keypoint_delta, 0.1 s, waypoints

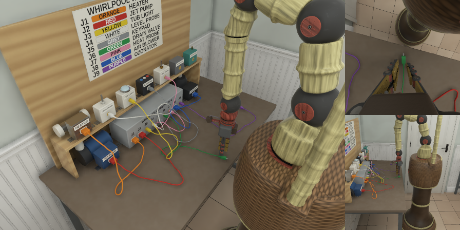R 231 882 801, 0 100 0, -36 0 -93, 24. Base. Camera 1777, 0 64 77, 100 1 0

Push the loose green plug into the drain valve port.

R500506498 B500500500
